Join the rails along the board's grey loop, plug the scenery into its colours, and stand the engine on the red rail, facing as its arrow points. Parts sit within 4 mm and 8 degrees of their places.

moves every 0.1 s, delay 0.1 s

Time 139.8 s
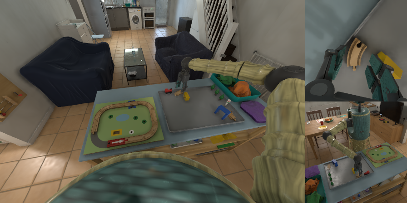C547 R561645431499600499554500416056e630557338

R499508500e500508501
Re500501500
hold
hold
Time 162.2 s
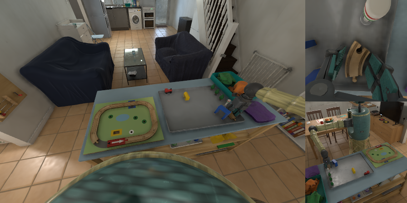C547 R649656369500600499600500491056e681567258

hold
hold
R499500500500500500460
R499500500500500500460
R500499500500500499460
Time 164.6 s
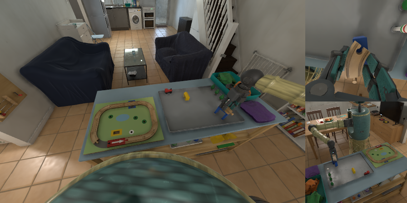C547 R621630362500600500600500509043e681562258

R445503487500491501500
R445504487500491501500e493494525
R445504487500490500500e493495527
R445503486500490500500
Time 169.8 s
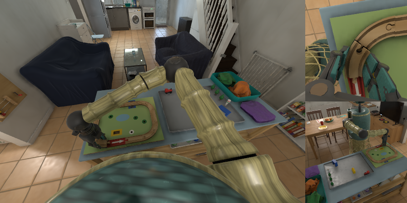C547 R419650312499600499524501597043e524558360

R500503500
R499501500
R499501500
R500502500e502504501
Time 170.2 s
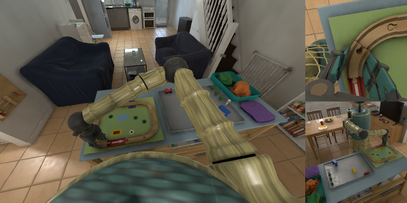C547 R418651313499600500524501597043e524559360

R501505500e501508501
R501507500e501507501
R500506500e499503500
Re500500500
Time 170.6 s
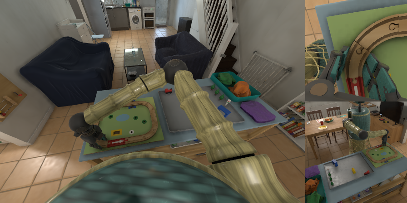C547 R419654313499600500524501597043e524561360

hold
hold
R500501500500500500513
hold
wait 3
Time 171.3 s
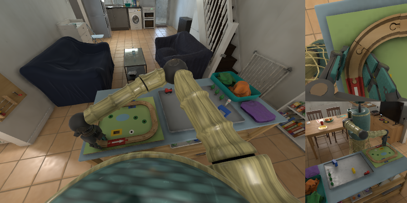C547 R419653313499600500524501597043e524561360

hold
hold
hold
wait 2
R500488500
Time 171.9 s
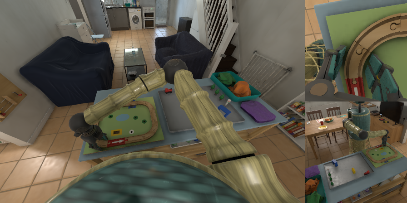C547 R419654313499600500524501597056e524561360

R503476501500501500500e508488501
R516473510500504500500
R530477520500507500500
R540484527499509500500e550488506
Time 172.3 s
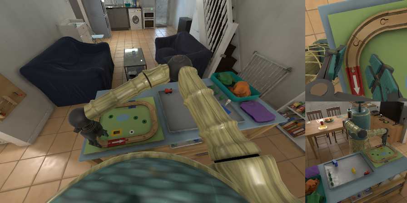C547 R423645316499600500528500596056e529557361

R544490529500510500500e554493505
R546495530500510499500e555495503
R546497530500510499500e554494500
R546498530500510499500e554495498
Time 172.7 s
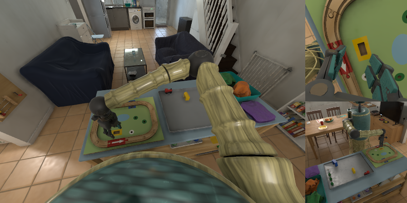C547 R440641326499600500540501592056e551553363

R546497530500510500500e554495495
R546497531500511500500e555496493
R547498530500511499500e551495490
R547497531500510499500e550496488
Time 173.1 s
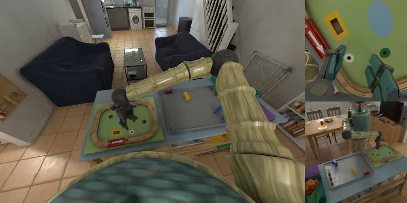C547 R460640339498600499554501584056e575551361

R546497530500510499500e549498487
R546497530500510499500e547497485
R546498530500510499500e546497483
R545497530500511499500e544498482
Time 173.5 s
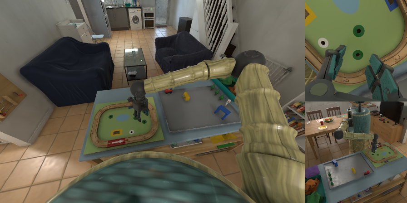C547 R480639353499600499566501575056e597550355

R546496530500511499500e542499481
R546497530500510500500e539500480
R546498531501510500500e538499479
R546497531501510499500e533500480
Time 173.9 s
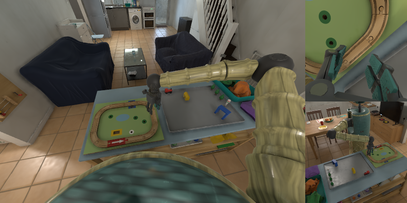C547 R500638365499600499577501564056e615550346

R546497530500511499500e531500480
R546497530500511499500e529501480
R547497530500510499500e527500480
R546497530500510500500e526501480
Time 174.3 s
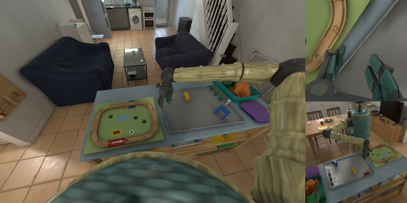C547 R522636380499600500587501549056e629550337

R546497530500511500500e522501482
R546497530501510499500e519503484
R546497530501510499500e517503485
R545497530500511499500e516503486
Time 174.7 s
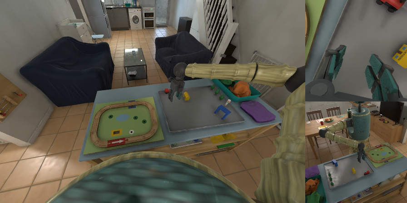C547 R542635393499600500594501535056e640551329

R545498530500511499500
R544499529500510499500
R542501527501509500500e509503491
R535505523501508500500e507507494
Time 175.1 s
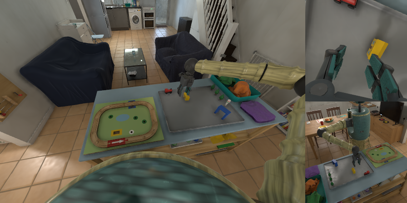C547 R560635405500600499598501521056e645552324

R528509518500506499500e504506497
R517511512500504499500e501505500
R508511506e501506500
R502506502
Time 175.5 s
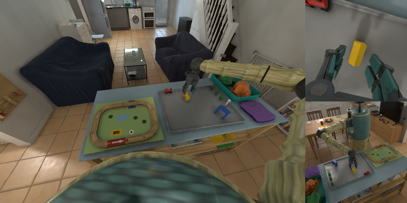C547 R573639413500600499599501512056e647554322

R500501500
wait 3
R499500500
hold
R498500499
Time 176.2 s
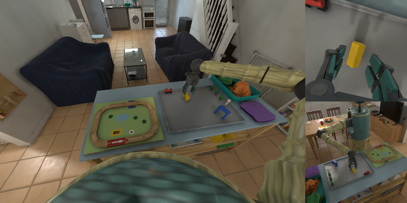C547 R573640413500600500599500512056e647555323

hold
hold
hold
R500505501500501501500
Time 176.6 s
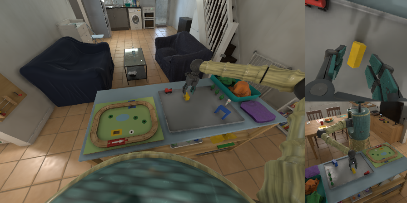C547 R573640413500600500599500512056e647555323

R500511502500501502500
R500519501
R499523500
R499518499e500511502
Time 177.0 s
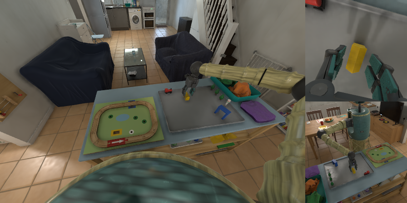C547 R573646413498600499599502511056e647557323

R499510500e501507500
hold
hold
hold
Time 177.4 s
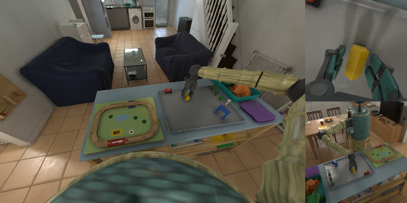C547 R573650413498600499599502511056e647560324

hold
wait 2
R500500500500500500460
R500500500500500500460
R500500500500500500460
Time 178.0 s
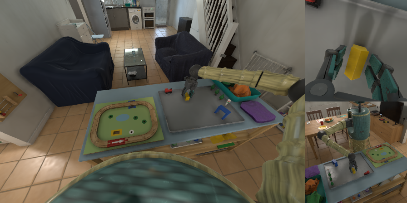C547 R573650413498600500599502511051e647560324

R499500500500500500465
hold
hold
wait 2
R500488499
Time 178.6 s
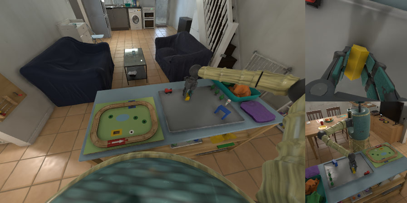C547 R573650414498600500599502511034e647560324

R497477498
R484473490500505500500e500488498
R469477481500510500500e496488502
R459485476500512500500e492489506
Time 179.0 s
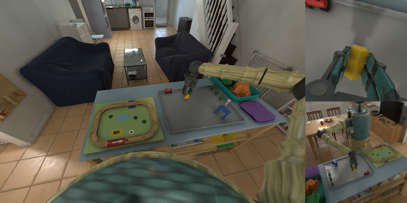C547 R568641411498600500600502506034e647556323

R454492473499514500500e490493509
R453497471499515500500e487495512
R453499471500515500500e485493513
R453500472500514500500e484495514
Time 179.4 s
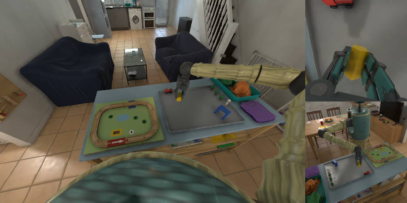C547 R549638399499600501599502485034e643553326

R452500471499515501500e481495516
R453499472499515501500e478493517
R453499472499515501500e476494518
R453499471500515500500e473494519
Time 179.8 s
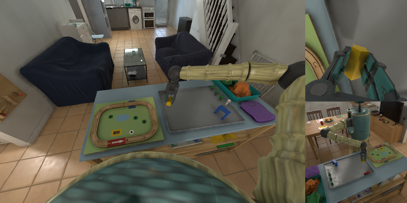C547 R529638387498600501593502464034e635550333

R453499471500515500500e472495519
R453499471499514500500e471494519
R454499472499514501500e468495519
R453499472500515501500e466495519
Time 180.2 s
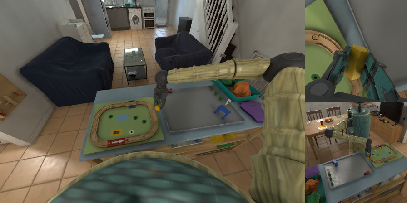C547 R511638376499600501584501446034e622547342

R453499472500515500500e461497520
R453499472499515500500e460496519
R452499471499515501500e456496518
R453499471500515501500e456494516
